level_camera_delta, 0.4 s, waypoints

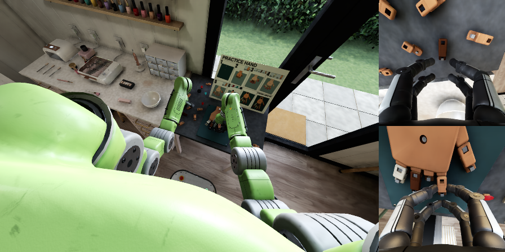R 197 757 352, -4 99 -15, 99 1 -16, 12, tips 19 -13 146, 18 15 146, -18 4 145, -18 -6 145. L -63 745 503, -12 99 8, -56 0 -83, 27, tips 19 22 146, 18 -21 146, -18 -22 146, -18 21 146. Base. Camera 794, 0 90 44, 100 0 0

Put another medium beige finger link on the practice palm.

R501503499500500500488t500521489i500469483m500471481r500529482 L500500500i500500500 B500500500
